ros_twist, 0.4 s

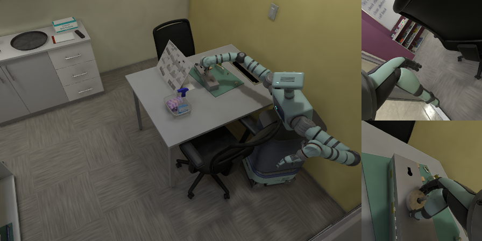R 558 -599 83, 0 0 -100, -54 -84 0, 49, tips 12 8 104, 20 69 105, 4 70 105. L 325 456 175, 0 0 -100, -100 0 0, 81, tips 13 10 103, 18 -89 104, 3 -89 105. Base. Camera 1088 1104 1440, -12 -65 -75, -99 16 2

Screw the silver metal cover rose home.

right_twist: {linear: {x: 0.000, y: 0.000, z: 0.005}, angular: {x: 0.00, y: 0.01, z: 0.28}}
right_gripper: {position: 0.054}
right_thumb: {thumb_x: -0.010, thumb_y: -0.047, thumb_z: 0.004}
right_index: {index_x: 0.002, index_y: 0.026, index_z: 0.002}
right_middle: {middle_x: -0.003, middle_y: 0.029, middle_z: 0.006}
left_twist: {linear: {x: 0.001, y: -0.001, z: 0.000}, angular: {x: 0.00, y: 0.00, z: 0.00}}
left_gripper: {position: 0.081}
left_thumb: {thumb_x: 0.000, thumb_y: 0.000, thumb_z: 0.000}
left_index: {index_x: 0.000, index_y: 0.000, index_z: 0.000}
left_middle: {middle_x: 0.000, middle_y: 0.000, middle_z: 0.000}
cmd_vel: {linear: {x: 0.000, y: 0.000}, angular: {z: 0.000}}
